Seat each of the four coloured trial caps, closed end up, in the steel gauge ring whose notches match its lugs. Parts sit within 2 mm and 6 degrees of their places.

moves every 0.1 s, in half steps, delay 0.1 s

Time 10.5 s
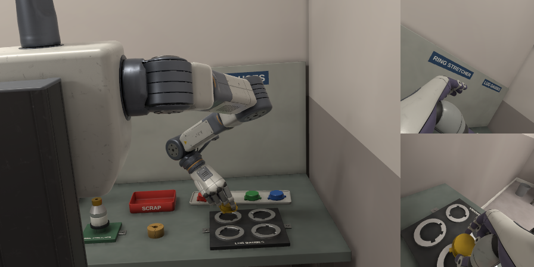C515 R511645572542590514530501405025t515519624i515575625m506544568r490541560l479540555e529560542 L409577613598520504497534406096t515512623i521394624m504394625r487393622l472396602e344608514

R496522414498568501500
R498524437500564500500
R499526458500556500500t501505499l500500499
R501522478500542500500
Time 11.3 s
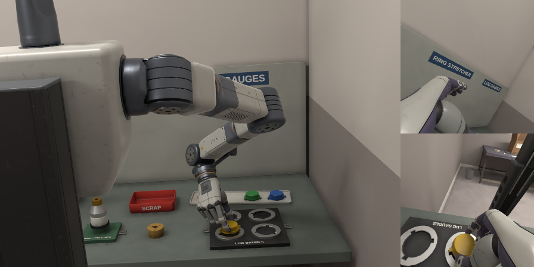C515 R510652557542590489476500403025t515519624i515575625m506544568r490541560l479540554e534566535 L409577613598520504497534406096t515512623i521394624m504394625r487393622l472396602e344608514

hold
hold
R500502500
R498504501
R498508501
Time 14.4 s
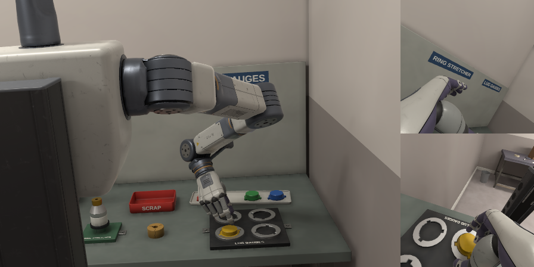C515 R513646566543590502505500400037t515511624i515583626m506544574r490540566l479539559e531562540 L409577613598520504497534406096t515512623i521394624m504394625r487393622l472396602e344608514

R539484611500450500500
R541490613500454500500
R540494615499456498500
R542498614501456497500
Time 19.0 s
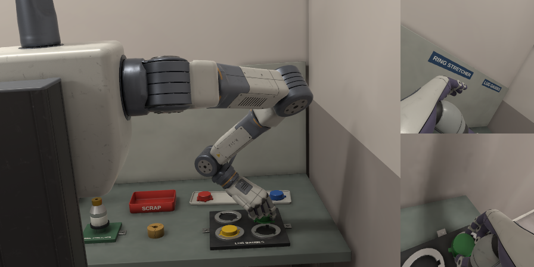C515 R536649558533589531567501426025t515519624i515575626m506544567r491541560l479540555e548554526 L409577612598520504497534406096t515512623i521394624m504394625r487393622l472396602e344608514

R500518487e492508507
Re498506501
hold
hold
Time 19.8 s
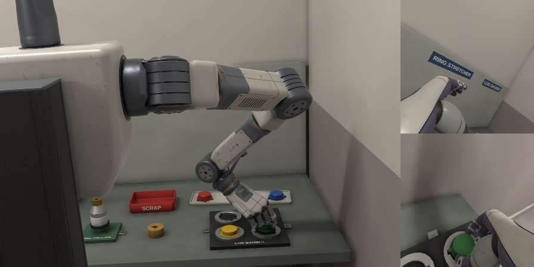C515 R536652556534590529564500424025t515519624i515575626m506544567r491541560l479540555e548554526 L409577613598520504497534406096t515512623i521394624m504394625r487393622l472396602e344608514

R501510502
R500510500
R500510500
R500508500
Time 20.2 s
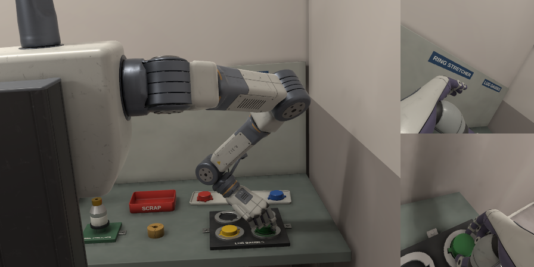C515 R536654556534590529564500423025t515519624i515575626m506544567r491541560l479540555e547556527 L409577613598520504497534406096t515512623i521394624m504394625r487393622l472396602e344608514

R500506500
R500504500
hold
hold
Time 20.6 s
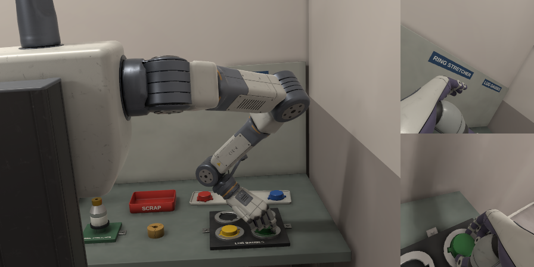C515 R536655556534590529564500423026t515518624i515575626m506544567r491541560l479540555e546556527 L409577613598520504497534406096t515512623i521394624m504394625r487393622l472396602e344608514

hold
Rt500503500i500497500
Rt500501500i500499500
Rt500498500i500502500
Rt500496500i500504500
Rt500492500i500508500m500500501r500500501l500500501
Rt500494500m500500504r500500502l500500502
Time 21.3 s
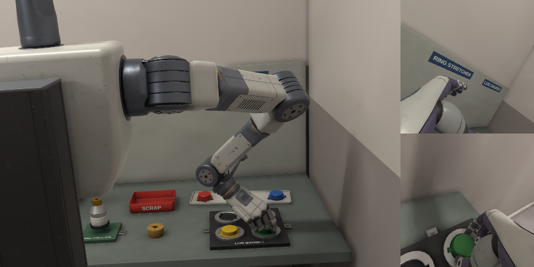C515 R536655556534590529564500423032t515514624i515579626m506544568r491541561l479540555e546556527 L409577613598520504497534406096t515512623i521394624m504394625r487393622l472396602e344608514

Rm500500505r499500503l500499503
Ri500501500m500500505r499500503
Rl500499502
Rr500500502l500500502
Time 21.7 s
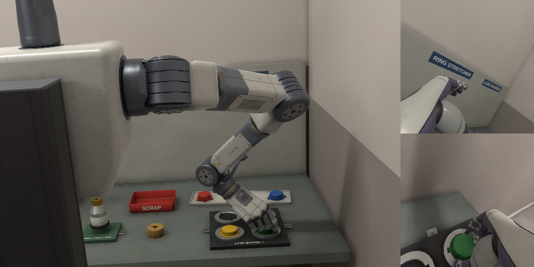C515 R536655556534590529564500423038t515511624i515583626m506543573r490540564l479539558e546556527 L409577613598520504497534406096t515512623i521394624m504394625r487393622l472396602e344608514

R500494500500498500500m500500501r500500502
R500480500500490500500
R498468505498476501500
R492464518497458503500
R483466534495444504500
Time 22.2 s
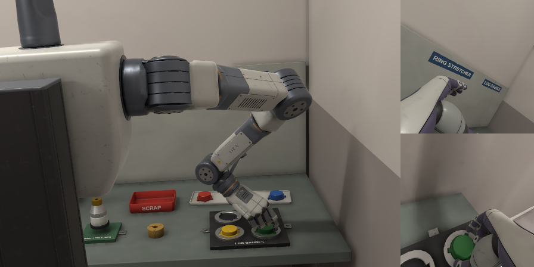C515 R536651557531590531571500430038t515511624i515583626m506543574r490540566l478539560e549553525 L409577613598520504497534406096t515512623i521394624m504394625r487393622l472396602e344608514

R472472551494438502500
R464476564494436502500e498488505
R458480577494438502500e495492508
R453482586494440502500
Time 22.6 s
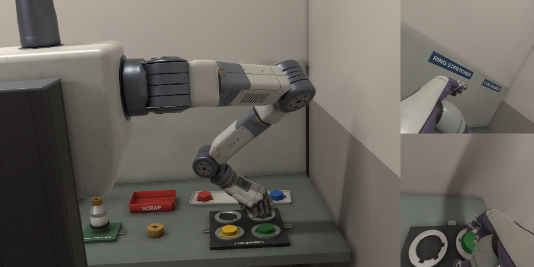C515 R529645567515592537593500463038t515511624i515583626m506543574r490540566l478539560e549550526 L409577613598520504497534406096t515512623i521394624m504394625r487393622l472396602e344608514

R448486591494442500500
R445490595494442500500
R445492599494444500500
R445494599496444500500
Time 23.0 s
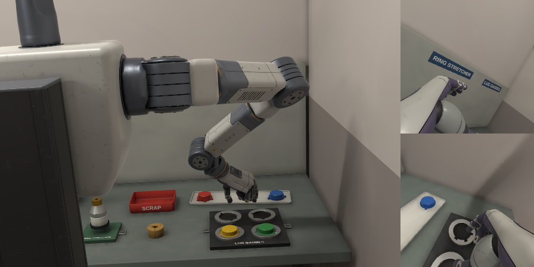C515 R521643582502593536600500497038t515511624i515583626m506543574r490540566l478539560e546548530 L409577613598520504497534406096t515512623i521394624m504394625r487393622l472396602e344608514

R443498600496444500500
R445500599496444500500
R445504599495444498500e461490538
R446506597495442498500e460492536
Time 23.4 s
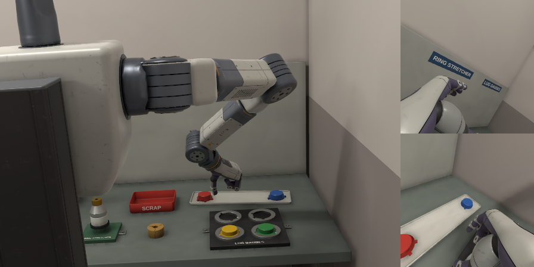C515 R508643603488595530593500537038t515511624i515583626m506543574r490540566l478539560e538546539 L409577613598520504497534406096t515512623i521394624m504394625r487393622l472396602e344608514

R448510591495440498500e459498534
R453512586495438498500e470514522
R458518577496438495500e469522520
R465522562496438495500e475524513
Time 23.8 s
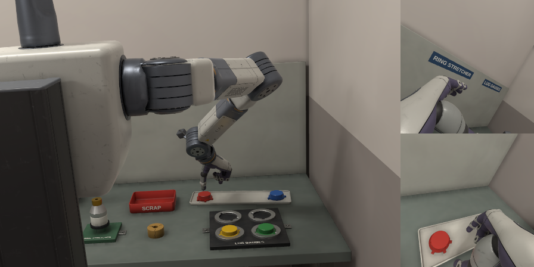C515 R498645620480596520571500570038t515511624i515583626m506543574r490540566l478539560e531548544 L409577613598520504497534406096t515512623i521394624m504394625r487393622l472396602e344608514

R476524545498444494500e483522506
R487522528499452496500e492520501
R493520515499464498500e499522496
R498514507499476498500e504518492
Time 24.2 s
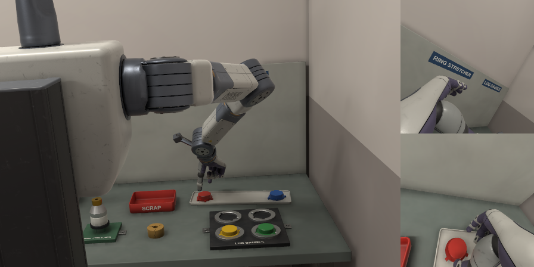C515 R494649628478597511542500591038t515511624i515583626m506543574r490540566l478539560e528551545 L409577613598520504497534406096t515512623i521394624m504394625r487393622l472396602e344608514

R501508502500488500500
hold
hold
R499516498
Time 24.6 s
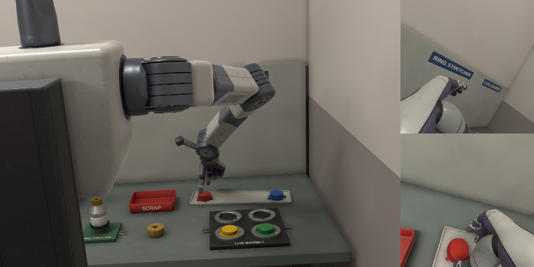C515 R493650629477597509535500594038t515511624i515583626m506543574r490540566l478539560e528553545 L409577613598520504497534406096t515512623i521394624m504394625r487393622l472396602e344608514

R499532496498502501500
R499540496
R500532500
R500518500
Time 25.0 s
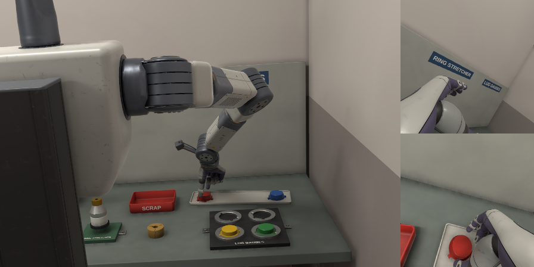C515 R493656628477597508535501594038t515511624i515583626m506543574r490540566l478539560e526557545 L409577613598520504497534406096t515512623i521394624m504394625r487393622l472396602e344608514

hold
hold
hold
Rt500512500i500490499
hold
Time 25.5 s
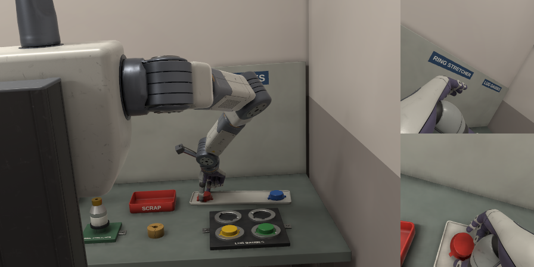C515 R493657628477597508535501594038t515511624i515583626m506543574r490540566l478539560e526558545 L409577613598520504497534406096t515512623i521394624m504394625r487393622l472396602e344608514

Rt500511500i500488500
Rt501500500i501498500
Rt501501499i501496499m500500497r500500498l501500498
Ri501496499r500500497
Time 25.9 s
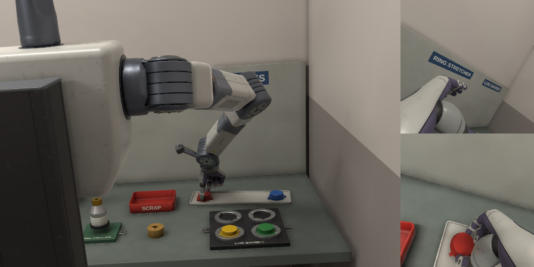C515 R493657628477597508535501594026t515519625i515575626m506543574r490540566l478539560e526558545 L409577613598520504497534406096t515512623i521394624m504394625r487393622l472396602e344608514

R502492499500504500500t500506499i500494499m500500497l501500497
R505474496500512500500i500495500m500500497r500500497
R518458480500526500500m500500497r500500497l500500498
R539454456500540500500m500500497l500500498
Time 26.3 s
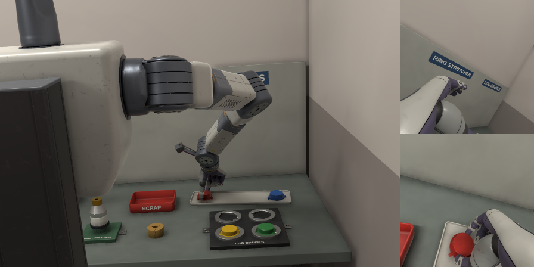C515 R494655628478597509538501592026t515518624i515574625m506544571r490540563l479539557e527557545 L409577613598520504497534406096t515512623i521394624m504394625r487393622l472396602e344608514

R561458433500548500500r500501498l500501498
R573464422500546500500
R581474415500542500500
R584484409500540500500
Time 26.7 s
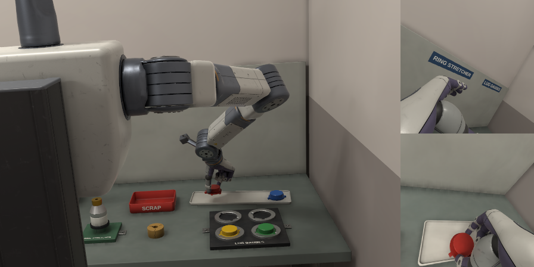C515 R505646616481597516565500576026t515518624i515575625m506544568r490541560l479540554e542552534 L409577613598520504497534406096t515512623i521394624m504394625r487393622l472396602e344608514

R585492407500540500500e556484439
R587498406498540501500
R584502409498540501500
R584510409498542501500
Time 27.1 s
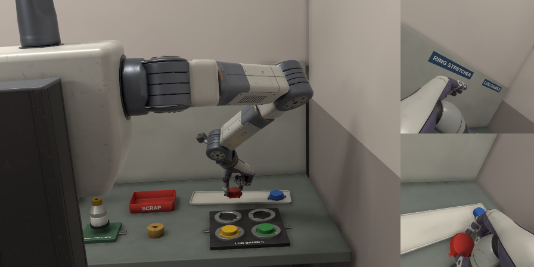C515 R522645598486597520582500557026t515518624i515575625m506543568r490541560l479541554e552549522 L409577613598520504497534406096t515512623i521394624m504394625r487393622l472396602e344608514

R573518420500544500500
R560526437499544498500
R540530458499538498500
R521526477499530498500
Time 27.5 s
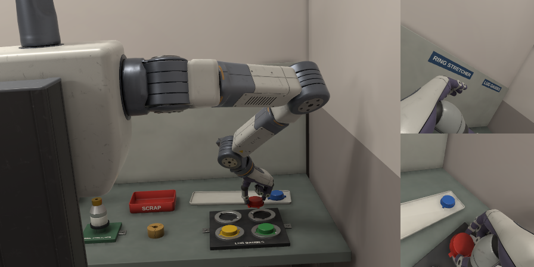C515 R535648584492597523595500531026t515518624i515575625m506543568r490541560l479541554e556551515 L409577612598520504497534406096t515512623i521394624m504394625r487393622l472396602e344608514

R508520488500520500500
hold
hold
hold
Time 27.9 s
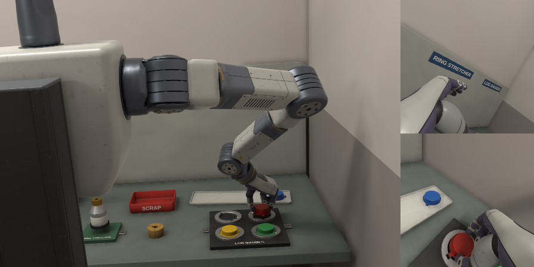C515 R537651582495597524598500520026t515518624i515575625m506543568r490541560l479541554e555553516 L409577613598520504497534406096t515512623i521394624m504394625r487393622l472396602e344608514

hold
hold
R499504503
R499508503
R501510502498502501500
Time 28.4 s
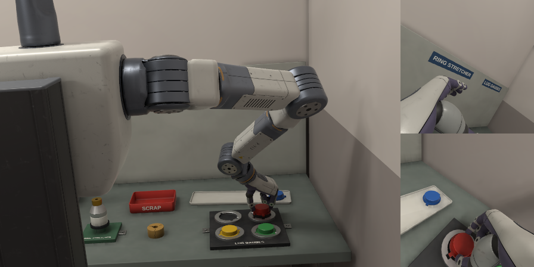C515 R537651582495597524598500520026t515518624i515575625m506543568r490541560l479541554e555553516 L409577613598520504497534406096t515512623i521394624m504394625r487393622l472396602e344608514

R500510500
R500510500
R499510498
R500508500
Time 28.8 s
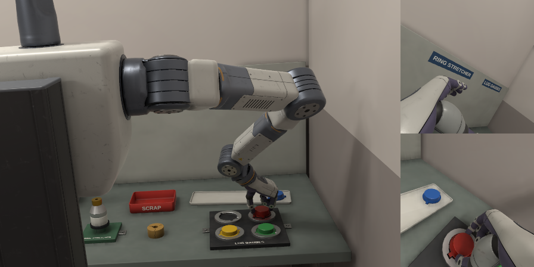C515 R537653582495597523598500519026t515518624i515575625m506543568r490541560l479541554e554554517 L409577613598520504497534406096t515512623i521394624m504394625r487393622l472396602e344608514

R500508500
hold
hold
hold
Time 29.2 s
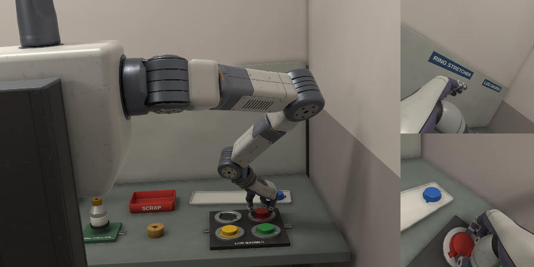C515 R537655582495597523598500519026t515518624i515575625m506543568r490541560l479541554e553554518 L409577613598520504497534406096t515512623i521394624m504394625r487393622l472396602e344608514

Rt500504500
Rt500501500i500498500
Rt500499500i500501500
Rt500497500i500504500
Rt500495500i500506500
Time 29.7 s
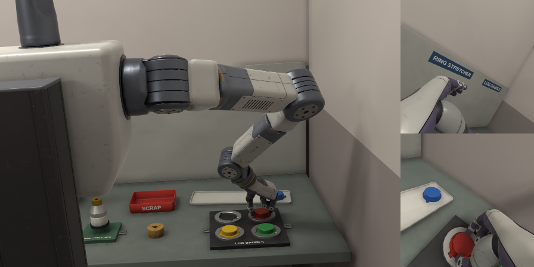C515 R537655582495597523598500519027t515517624i515575626m506543568r490541560l479541554e553554518 L409577613598520504497534406096t515512623i521394624m504394625r487393622l472396602e344608514

Rt500493500i500508500m500500503r500500502l500500502
Rt500495500i500505500m500500505r500500503l500499504
Rm500500505r500501503
Rr500500502
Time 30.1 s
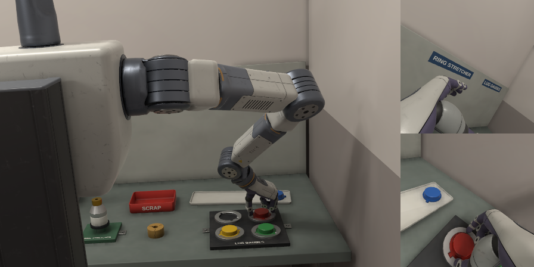C515 R537655582495597523598500519037t515511624i515583626m506543571r490541562l478540557e553554518 L409577613598520504497534406096t515512623i521394624m504394625r487393622l472396602e344608514

R500498500m500500502r500500502l500500501
R500494500502500499500l500500501
R501476504504502500500r500500502
R507458512506504500500r500499501
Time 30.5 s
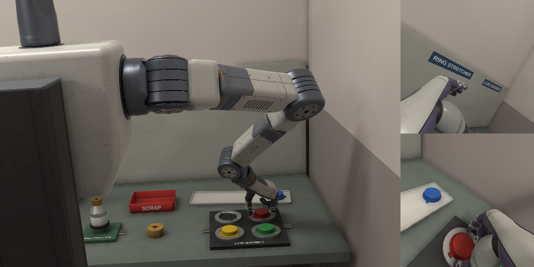C515 R537653582495597524598500519038t515510624i515583626m506543574r490541565l478540559e554554517 L409577613598520504497534406096t515512623i521394624m504394625r487393622l472396602e344608514

R519446540509508501500r500499501
R530448570511512502500e497478514
R541462594513512501500
R544476603513512501500
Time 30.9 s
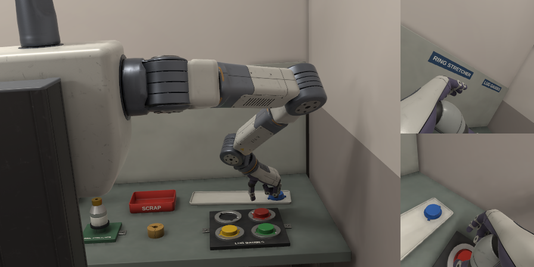C515 R541645591496595530599500513038t515510624i515583626m506543574r490540566l478540559e554551517 L409577612598520504497534406096t515512623i521394624m504394625r487393622l472396602e344608514

R546494607513510501500
R544504603513512501500
R540518592513512500500
R534528575513512500500
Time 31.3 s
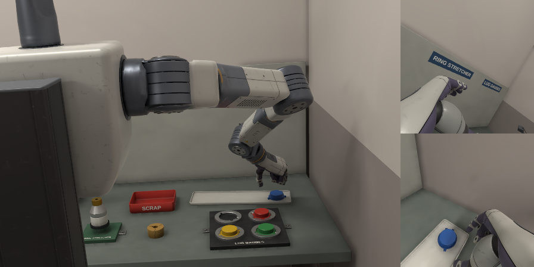C515 R551644614498592539600500505038t515510624i515583626m506543574r490540566l478540559e546554528 L409577613598520504497534406096t515512623i521394624m504394625r487393622l472396602e344608514

R522536549513508500500
R512534527510506498500
R503522509506504500500
hold
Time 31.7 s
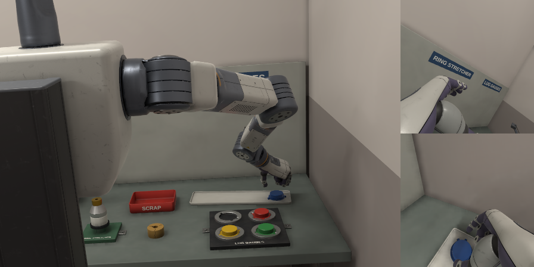C515 R554650621500589545600500500038t515510624i515583626m506543574r490540566l478540559e540560533 L409577613598520504497534406096t515512623i521394624m504394625r487393622l472396602e344608514

hold
hold
hold
R502520499
R503536501497500499500
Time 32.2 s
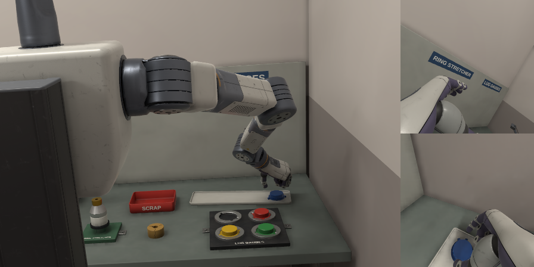C515 R554650621500589545600500500038t515510624i515583626m506543574r490540566l478540559e540560533 L409577613598520504497534406096t515512623i521394624m504394625r487393622l472396602e344608514

R501542502
R501534502
R500520500
hold
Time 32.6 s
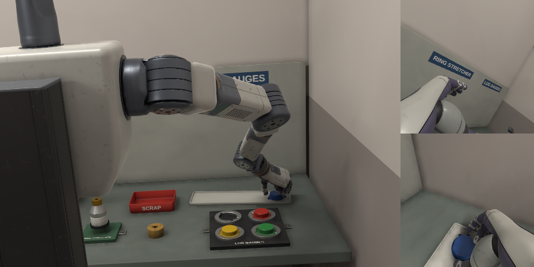C515 R554657621500590544600500500038t515510624i515583626m506543574r490540566l478540559e536565535 L409577613598520504497534406096t515512623i521394624m504394625r487393622l472396602e344608514

hold
hold
hold
Rt500512500i500488500
hold
